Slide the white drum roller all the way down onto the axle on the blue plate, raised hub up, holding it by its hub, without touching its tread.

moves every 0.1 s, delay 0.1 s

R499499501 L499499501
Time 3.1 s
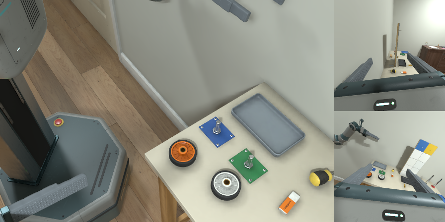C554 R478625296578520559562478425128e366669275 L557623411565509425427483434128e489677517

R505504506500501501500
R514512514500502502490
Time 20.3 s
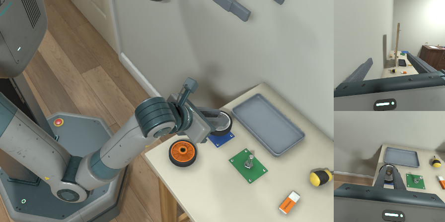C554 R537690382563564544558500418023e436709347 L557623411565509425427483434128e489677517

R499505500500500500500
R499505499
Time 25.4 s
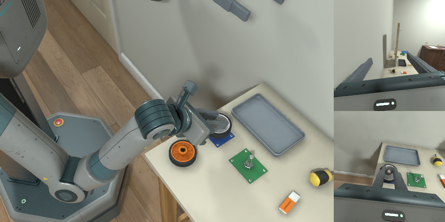C554 R536693382563565544557500418028e435710347 L557623411565509425427483434128e489677517

hold
hold
R499500500501500500472
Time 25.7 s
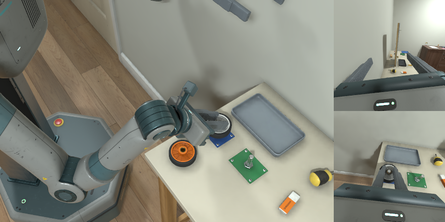C554 R536693382563565544557500418028e435710347 L557623411565509425427483434128e489677517

hold
hold
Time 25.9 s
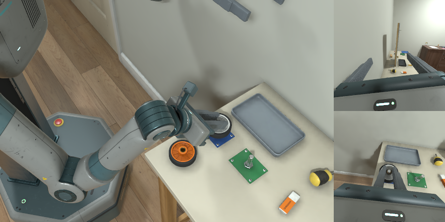C554 R536693382563564544557500418023e435710347 L557623411565509425427483434128e489677517

R499499500 L498500499499500500489
R499495500 L493504496497501503500
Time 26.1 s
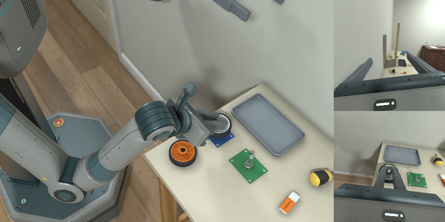C554 R536693382563564544557500418023e435710347 L557623411565509425427483434128e489677517

R499490500 L487508492494502507476
R499482500 L482511488490503511500
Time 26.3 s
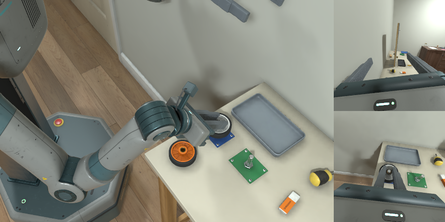C554 R536693382563564544557500418023e435710347 L556625410565509424427480435128e489678517

R499477500 L480512487487503514466
R499473500 L481514487486504516500
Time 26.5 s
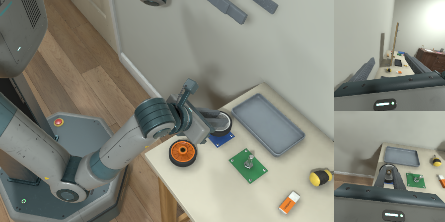C554 R536690382563564544557500418023e436709347 L553627408562508422427470438096e487680515

R499471499 L483514488485504516490e483526483
R499469499503499497500 L485514489485504516500e482526483
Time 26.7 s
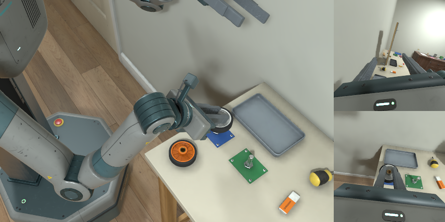C554 R536685382563564544557500418023e439707347 L550629406560508420430458443084e485685513

R498469498507497494500 L486514490485504516491e481525484
R497470497511494490500 L487514491486504515500e481523486
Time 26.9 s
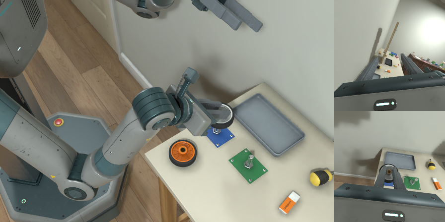C554 R536680382563562546558501418023e443705346 L547632404557506418433446449075e482689510

R497472495514492488500 L488514491486504515492
R496474494516492486500 L489515491486504516500
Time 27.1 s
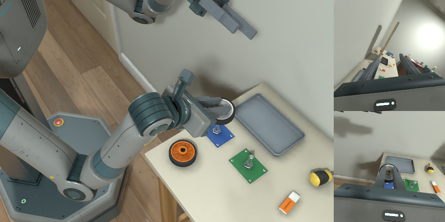C554 R536674381565555552561503421023e442705346 L545635403555504416438435456067e478693507

R496476493517492486500 L490515491485504516491
R496478493517492485500 L490516492485503516500
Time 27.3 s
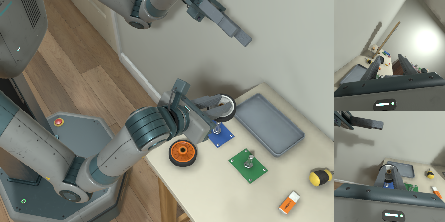C554 R535670380566544561566506425023e440707346 L543637401552502415444426464058e475697505

R496480492517492485500 L490516492485503516500
R495482491517492485500 L490516492486504516500e476520486
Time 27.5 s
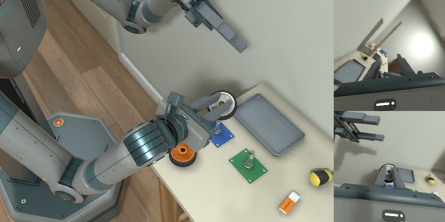C554 R535666379566531568570507429023e437709346 L542641399550499414451417472058e471701503

R495482490517492486500 L491516493486504516500
R495483489517492486500 L491517492485504516500
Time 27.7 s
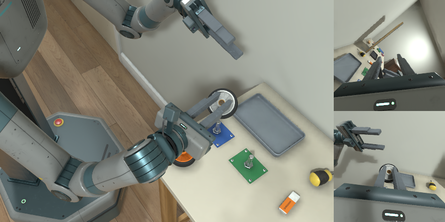C554 R534664378565521573573508432023e434711348 L541643398549497413457412479058e466705500

R495483488517492486500 L491517492485504516500
R494484487517492486500 L491517492485504515500
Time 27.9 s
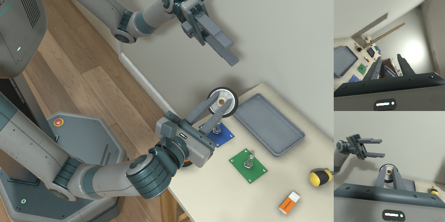C554 R533660375562505579578508438023e433712349 L539647397547493412468406490058e462708498

R494484486517492486500 L491517491486504515500e474515485
R493485485517492486500 L491518489486504516500e474515482
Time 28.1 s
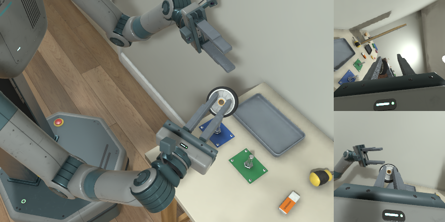C554 R533658373559495581581508442023e432712350 L538649395546490411475403498058e458711496

R493486484517492486500 L491518487486503516500
R493486483516493486500 L491517485485503516500
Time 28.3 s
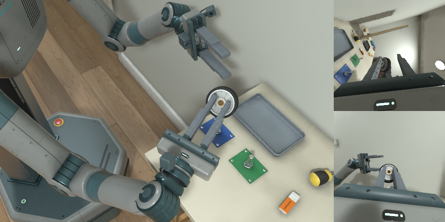C554 R531655370552478583585506448023e433712352 L536653393544486411487401509058e453713493

R493486482515493487500 L492516482485504516500
R493487483512494490500 L494513478486504515500
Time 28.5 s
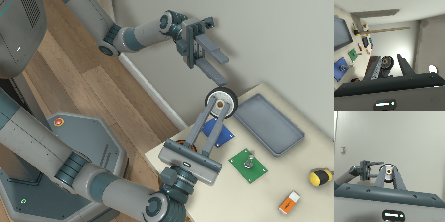C554 R530653367546466582588504452023e434712354 L535656390544482412497402518058e448716489

R494489486509495492500 L497508475488503513500
R496492491 L501503475491502510500e493502470
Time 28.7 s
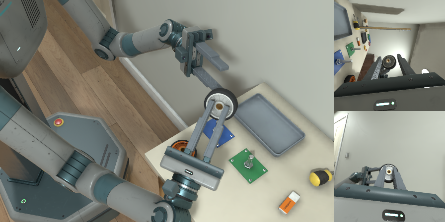C554 R529651364540457581590502456023e436711354 L534659386544479412507404526058e445717486

R498495496503499498500 L503498478493502508500e499499472
L502497485
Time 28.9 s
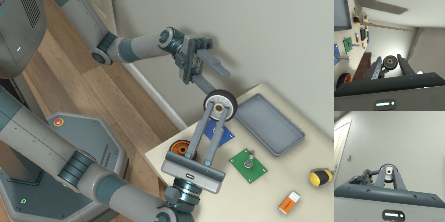C554 R529650362538454580591500457023e437710354 L534659381544477413513406532058e443718481

hold
L500499499
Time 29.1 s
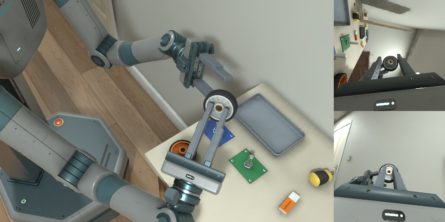C554 R529650362538453580591501458023e438710354 L535659379544476413516407534058e443718477

hold
R499499501
hold
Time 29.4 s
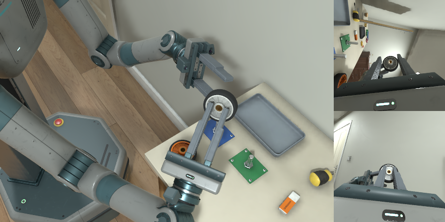C554 R529650362538453580591501457023e438710354 L535659379544476413516407534058e443718476

hold
L498498501
L498498502
hold
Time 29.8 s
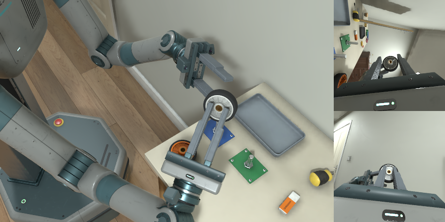C554 R529650362538453580590501457023e438710354 L535659379544476413516407534058e443718476

hold
hold
L500496493500500500474
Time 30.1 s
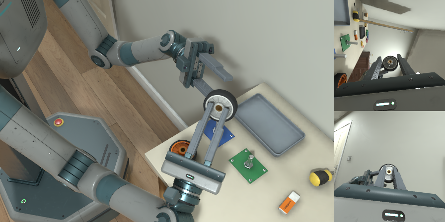C554 R529650362538453580591501457023e438710354 L535659379544476413516407534058e443718476

L501494485
L500492481
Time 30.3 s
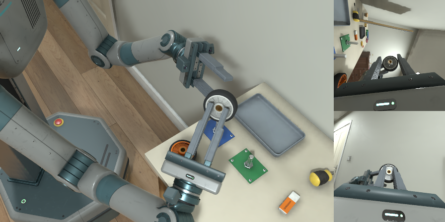C554 R529650362538453580591501457023e438710354 L535659378544476413516407534054e443718476

L498493482
L496493485
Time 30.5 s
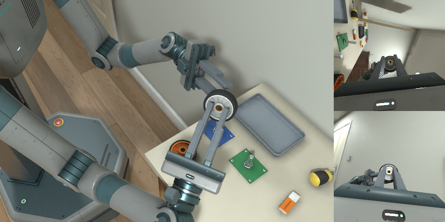C554 R529650362538453580590501457023e438710354 L535658376544476413516407534032e444717473

L495493488e497498482
L495494490e496499484
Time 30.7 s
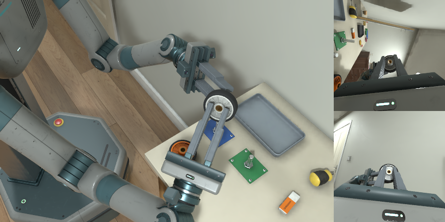C554 R529650362538453580591501457023e438710354 L535656372544476413516407534032e444716470

L496495493e497499488
L497497496e499500494
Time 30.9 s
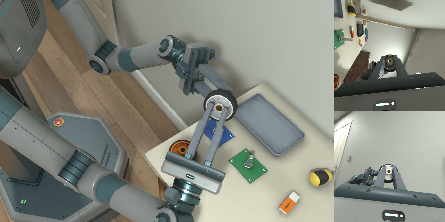C554 R529650362538453580591501457023e438710354 L534656370544476413516407533032e443716467

Le500500498
hold
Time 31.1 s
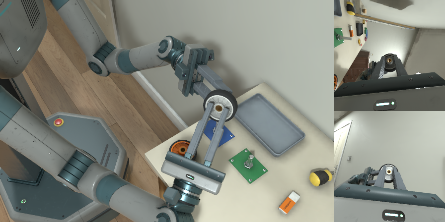C554 R529650362538453580591501457023e438710354 L534655369544476413516407533032e443716465

hold
L499498499
L499498498
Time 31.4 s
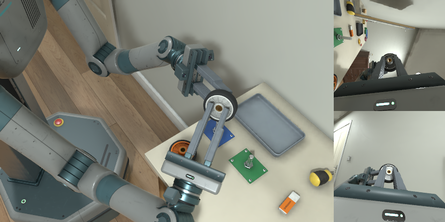C554 R529650362538453580591501457023e438710354 L533655368544476413516407533032e443716465

L499498498
hold
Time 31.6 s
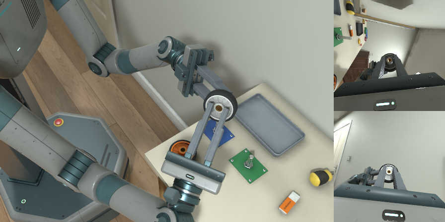C554 R529650362538453580591501457023e438710354 L533655368544476413516407533032e443716465

L499499500
L499499501500500500468
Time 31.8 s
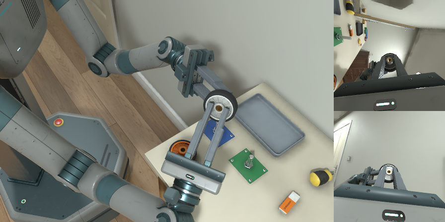C554 R529650362538453580591501457023e438710354 L533655368544476413516407533032e443716464

hold
hold
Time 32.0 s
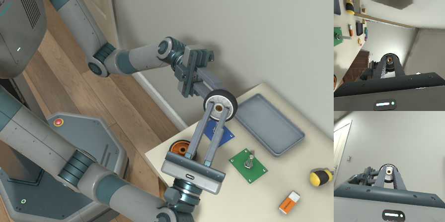C554 R529650362538453580591501457023e438710354 L533655367544476413516407533023e443716464

hold
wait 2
R499499501500500499510
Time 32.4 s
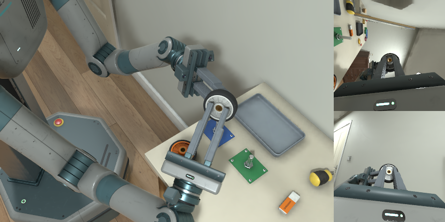C554 R529650362538453580591501457023e438710354 L533655368544476413516407533023e443716464

R499499501500500499505
hold
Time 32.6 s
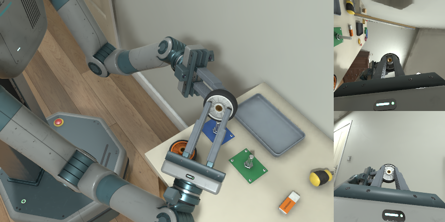C554 R529650362538453580591500458031e438710354 L533655368544477413516407533023e443716464

hold
R496496496
R492492486
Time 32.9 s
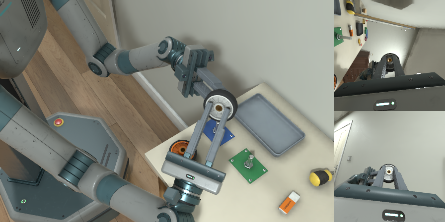C554 R529650362537453580591500458028e438710354 L533655368544477413516407533023e443716464

R488489477497500502525
R486488472491501504500e498494465
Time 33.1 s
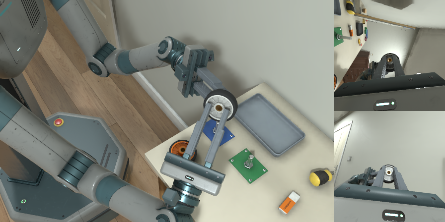C554 R528649360537453580591500457028e438710353 L533655368544476413516407533023e443716464

R485489473486501507530e497491456 L499500502501500499500
R487493478482501509500e496489452 L500502505505500497500
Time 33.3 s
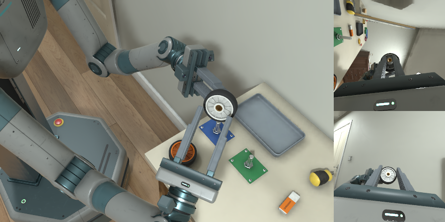C554 R525647355539457581590500457053e437709348 L533655368544477413516407533023e443716464

R490497483480501510513 L501504508510500494500
R491501486480501510500 L502505510515501492500
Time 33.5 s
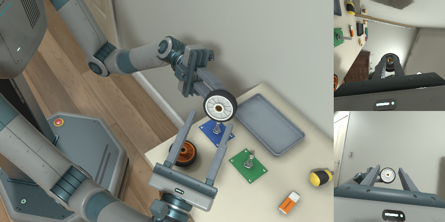C554 R523646350541467585590501457069e436707339 L533656368544478413515406531023e443716465

R492503487480501509513 L502506511518501490500
R492505488480501509500 L502506510519501490500
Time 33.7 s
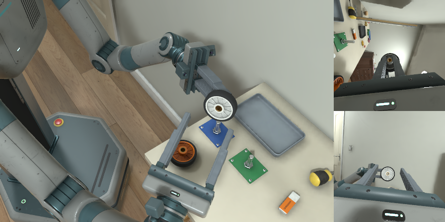C554 R522646348543478587590501456082e435705330 L534656369543481412512404526023e447715469

R492507489479502510514 L501506510519501489500
R492509490479502510500e498480463 L501504509519501489500e527488518
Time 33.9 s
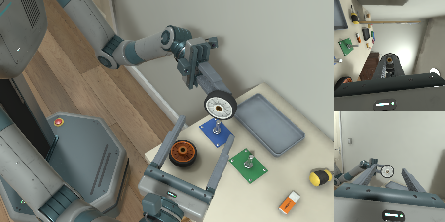C554 R521647346544491589590501455095e434702323 L534658371541489410506401515023e451714473

R492510490480501510500e499479467 L501505509520501489500e527487516
R493511490481501509500e496478466 L501504508520501490500
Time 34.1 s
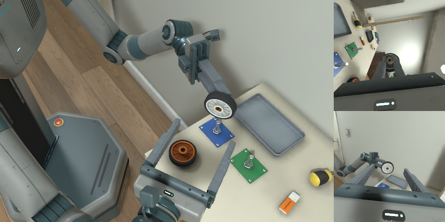C554 R519649343546509588589500454109e433699316 L535659373540499409497400500023e456712477

R493512489483501508500e489477462 L501504507520501490500
R492511489485501507500e487479465 L500504507519501490500
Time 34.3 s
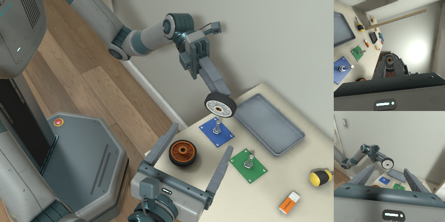C554 R518650342546518587589500454109e433695310 L535660374540506409492401490023e461710479

R493509491489501505500e491485475 L500504506519501489500
L500504506519501489500
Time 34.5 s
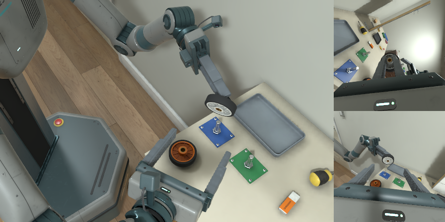C554 R517653340545530584588500453109e430691303 L535661375540515410486403478023e465707482

L501505506520501489500
R499499501 L501505506520501490500
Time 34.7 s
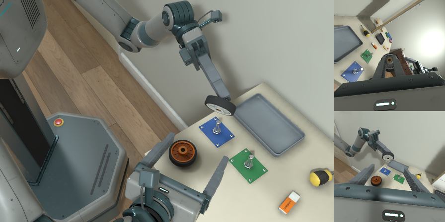C554 R516655338544537582588499453109e429689300 L535662376541524412478409464023e470704484

L500505506520501490500
L499505505520501490500e523479502
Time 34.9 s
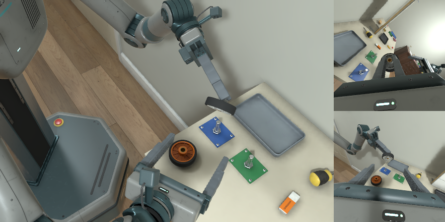C554 R516655338544537582588499453109e429689300 L536663376542530415473414456023e474700485

L499505505520501489500e521480500
L500506505519502489500e520480499
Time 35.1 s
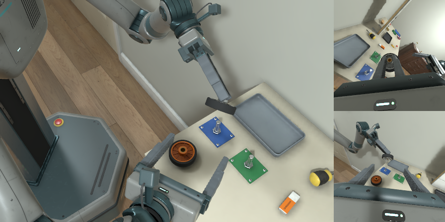C554 R516655338544537582588499453109e429689300 L536665377545540420467424444023e479696486

L500506505519502490500e520480498
L500506504519501490500
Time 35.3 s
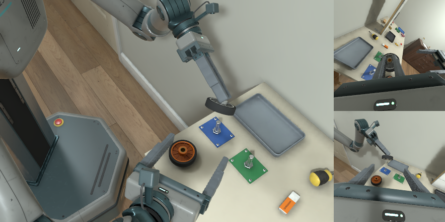C554 R516655338544537582588499453109e429689300 L536666378547546425461434435023e482693486

L499507504520501490500
L499507503520501489500
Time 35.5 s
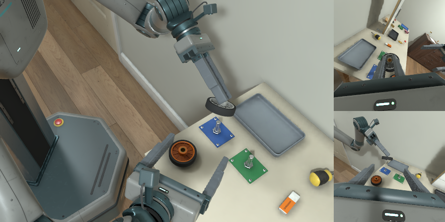C554 R516655338544537582588499453109e429689300 L536667378549550429458442430023e486690485

L499508503520501489500
L499509503519501489500
